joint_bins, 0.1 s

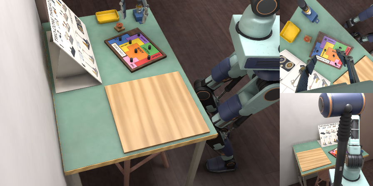R joints 6 29 -5 97 3 54 94, 533 -94 156, 1 -1 -100, -96 28 -1, 80. Torso joints 339. Base. Camera 507 1073 980, 0 -66 -75, -100 -1 1

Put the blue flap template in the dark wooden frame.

done
